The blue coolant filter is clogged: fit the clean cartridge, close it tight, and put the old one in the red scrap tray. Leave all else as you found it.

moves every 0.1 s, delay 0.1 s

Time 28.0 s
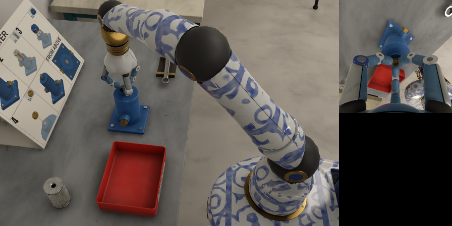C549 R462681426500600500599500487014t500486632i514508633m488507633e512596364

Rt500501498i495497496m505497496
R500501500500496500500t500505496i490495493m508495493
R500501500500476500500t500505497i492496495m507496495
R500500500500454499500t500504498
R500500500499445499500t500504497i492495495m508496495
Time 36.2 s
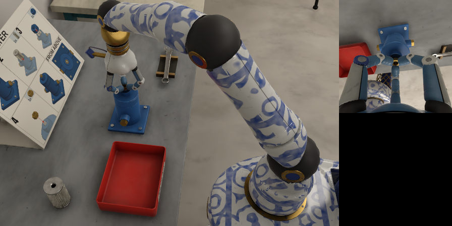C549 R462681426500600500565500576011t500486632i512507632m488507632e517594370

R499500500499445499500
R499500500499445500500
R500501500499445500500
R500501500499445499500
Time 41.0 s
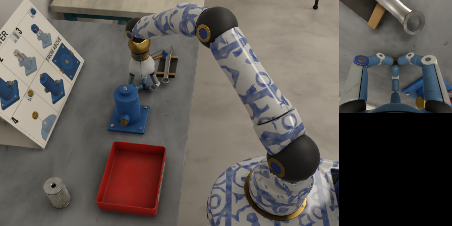C549 R473717462500600500500500400011t500486632i512506632m488506632e524616411

R500504500t500499500i500500501m500501500
Ri501501501m499501500
Rt500498501i502501501m498501501
Rt500497500i503502500m497502500
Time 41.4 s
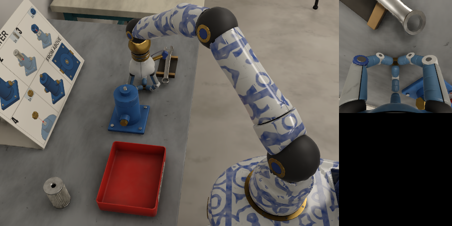C549 R473717462500600500500500400012t500485632i513507632m488507632e524616411

R500501499t500494500i506503500m495503500
Rt500493500i507504500m493504500
Rt500496500i505503500
Ri502502500m497502500
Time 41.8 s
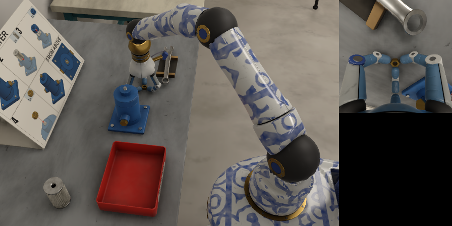C549 R473718462500600500500500400024t500479632i518509632m483509632e524616411

Rm500500501
Ri499500500
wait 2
R500495500t500497500i502501500m497502500
R500487500t500491500i507504500m491506500
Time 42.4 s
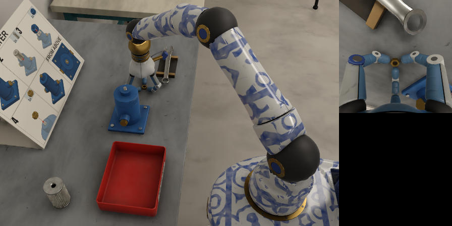C549 R473717462500600500500500400028t500478632i519511632m481511633e524616411

R500475500t500490501i508505500
R500463500m494504500
R500450500t500497500
R500441500m499500500
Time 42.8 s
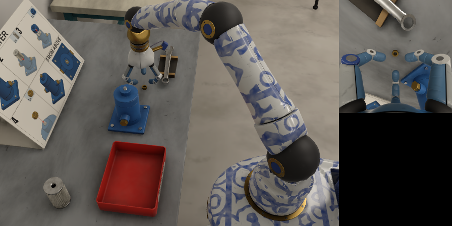C549 R473707462500600500501500400046t500469633i526515632m473516633e526611409

R500439497
R498442493499501499500
R493454480
R489470465
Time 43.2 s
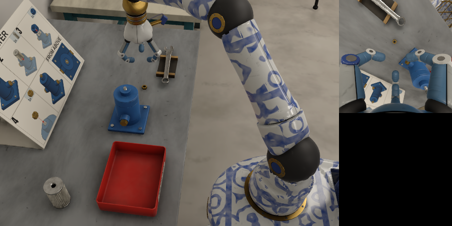C549 R472678460500600500500500400048t500468632i527516632m472516633e529603403

R486485451500500500500
R483495444500501500500
R484499448
R487502457
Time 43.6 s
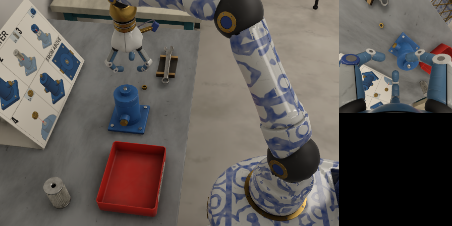C549 R467672441500600501500501400048t500468632i527516632m472516633e530594392

R491510470
R495518483
R498522493
R500520499
